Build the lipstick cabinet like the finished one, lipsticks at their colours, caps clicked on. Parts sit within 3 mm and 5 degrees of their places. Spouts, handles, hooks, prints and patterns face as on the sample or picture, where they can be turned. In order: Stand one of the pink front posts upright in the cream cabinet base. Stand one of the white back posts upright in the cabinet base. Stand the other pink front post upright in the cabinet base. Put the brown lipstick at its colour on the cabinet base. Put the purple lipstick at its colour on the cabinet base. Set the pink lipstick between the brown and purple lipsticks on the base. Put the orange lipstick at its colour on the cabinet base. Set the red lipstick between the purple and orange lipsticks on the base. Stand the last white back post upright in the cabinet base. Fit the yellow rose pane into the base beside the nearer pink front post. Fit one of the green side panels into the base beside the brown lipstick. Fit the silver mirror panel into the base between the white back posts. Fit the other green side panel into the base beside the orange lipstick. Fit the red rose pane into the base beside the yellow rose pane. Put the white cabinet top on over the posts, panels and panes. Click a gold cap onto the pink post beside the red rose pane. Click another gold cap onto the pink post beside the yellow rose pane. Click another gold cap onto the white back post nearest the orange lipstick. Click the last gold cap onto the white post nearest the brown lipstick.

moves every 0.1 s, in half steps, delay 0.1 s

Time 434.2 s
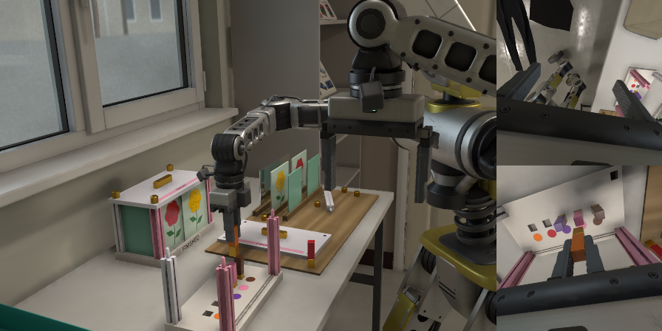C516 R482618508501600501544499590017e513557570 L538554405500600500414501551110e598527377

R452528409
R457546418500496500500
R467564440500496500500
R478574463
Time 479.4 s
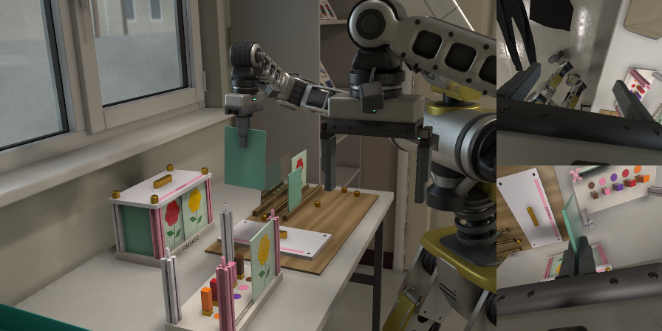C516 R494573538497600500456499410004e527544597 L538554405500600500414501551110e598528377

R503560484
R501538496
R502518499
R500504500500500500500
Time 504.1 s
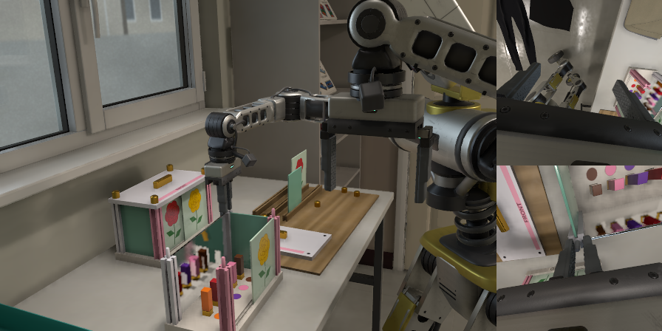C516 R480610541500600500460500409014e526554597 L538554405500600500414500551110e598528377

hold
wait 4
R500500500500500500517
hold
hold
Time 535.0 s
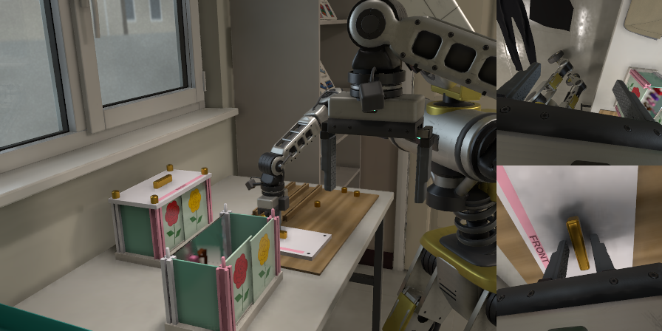C516 R512649585500600500548500588016e563559623 L538554405500600500414500551110e598528377

hold
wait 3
R500488500
R500472500
R499442498
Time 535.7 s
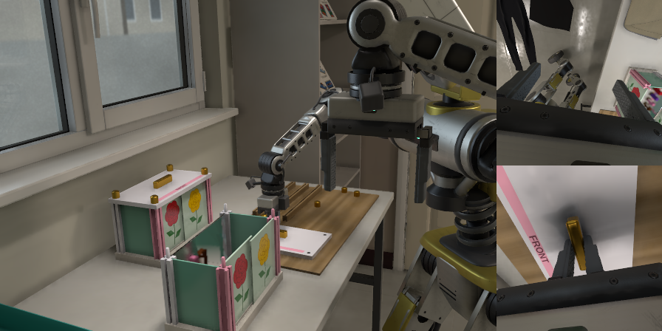C516 R512646585501600500548500588016e564559623 L538554405500600500414501551110e598528377

R499416498
R499400498
R501394496501498502500
R499394485500492500500
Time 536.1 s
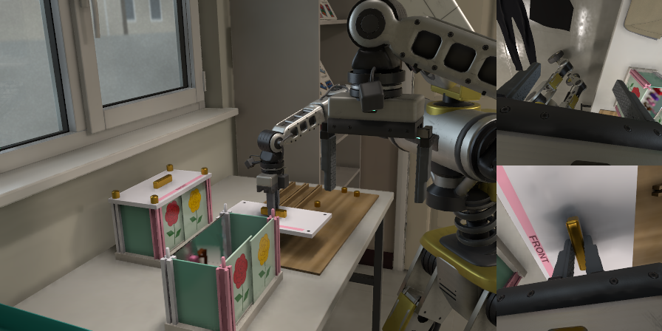C516 R512626584500600500547500588016e570556625 L538554405500600500414501551110e598528377

R498398471500484500500
R498406454500476500500
R498412443500470500500
R497424435500466500500
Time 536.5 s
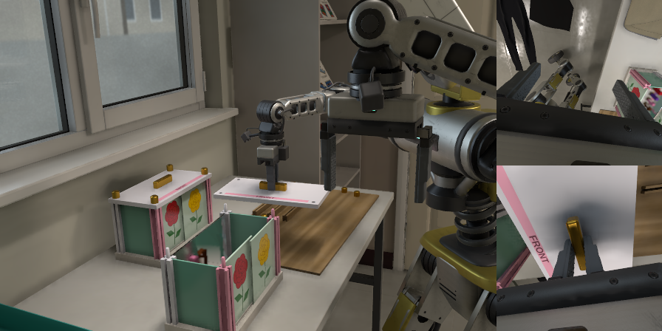C516 R512605576500600500532500595016e565556624 L538554405500600500414501551110e597528377

R498434430500466500500
R497442429500464500500e437488474 Le502500499
R497446429498464501500
R494450432500464500500
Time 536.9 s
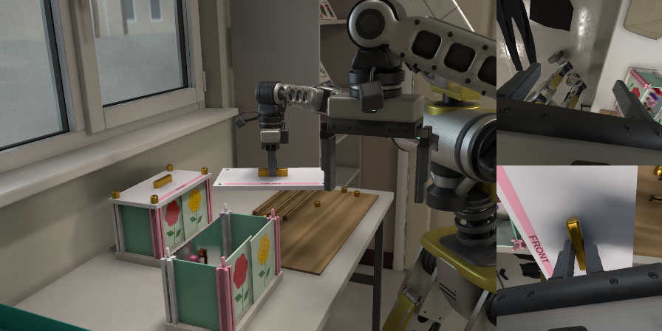C516 R511592560500600500505500600016e551554618 L538554405500600500414501551110e598528377

R492456433500464500500
R488462432498464501500
R486466433498464501500
R481472437501464502500
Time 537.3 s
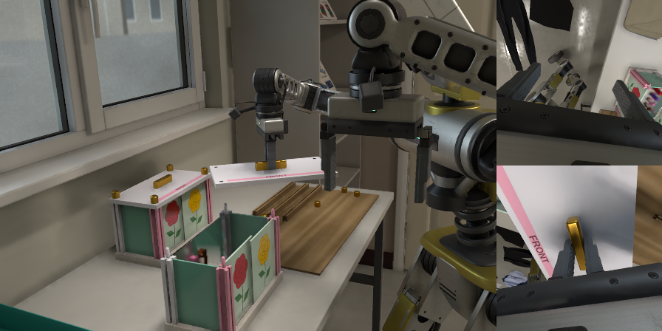C516 R509584546500600500477500597016e537550608 L538554405500600500414501551110e598528377

R477478438501464502500
R474484439500464500500e456482450
R472488440500464500500e460482449
R467494440498464501500e467476450
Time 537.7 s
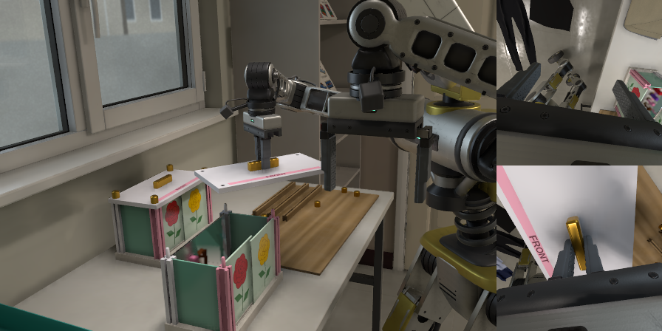C516 R503581532500600501451500587016e526547597 L538554405500600500414501551110e598528377

R463500441498464501500e468482448
R459504445500466500500e470488447
R457510447500466500500e472496446
R457514447501464502500
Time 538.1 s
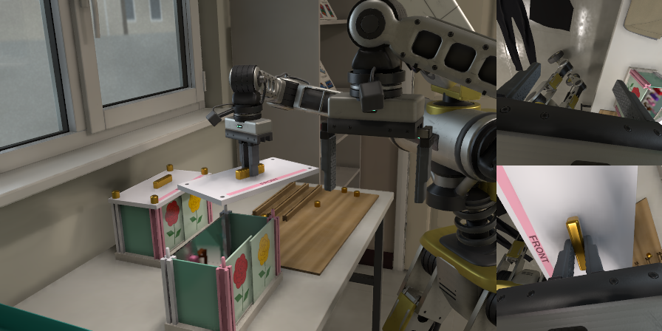C516 R494582520501600500429500571016e520544585 L538554405500600500414501551110e598528377

R457520446499464503500
R455528446498464501500
R456540450500466500500
R466552459500474500500
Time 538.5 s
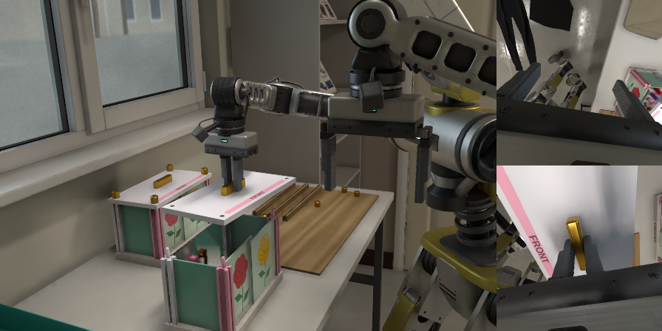C516 R484589508500600500412500548016e514547572 L538554405500600500414501551110e598528377

R477560472500482500500
R486550486499490503500
R496532495
R500514500500500500500
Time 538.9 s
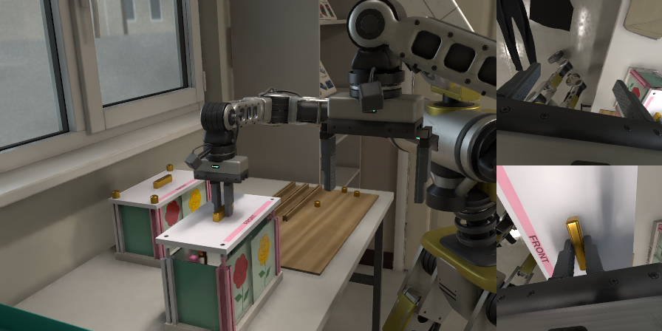C516 R481599504500600500408500540016e513551569 L538554405500600500414501551110e598528377

R501502502
hold
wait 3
R503496501
hold
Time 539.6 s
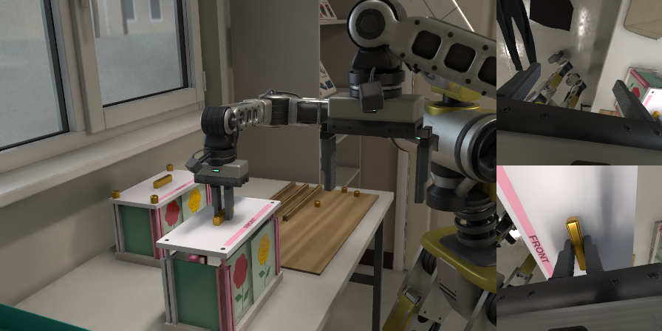C516 R481601504500600500408500540016e513552569 L538554405500600500414501551110e598528377

hold
hold
R500504500
R500510500
R500514500
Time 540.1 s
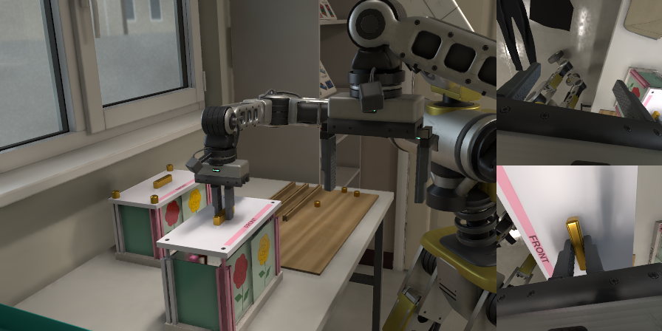C516 R481601504500600500408500540016e513553569 L538554405500600500414500551110e598528377

R500512500
hold
hold
hold
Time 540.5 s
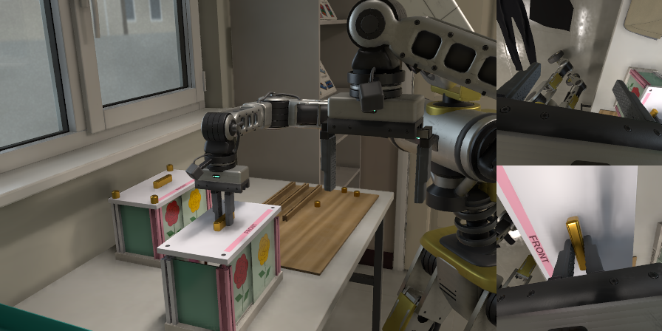C516 R481604504500600500408500540016e513554569 L538554405500600500414501551110e598528377

R500506500
R500514500
R500516500
R500516500500500500518
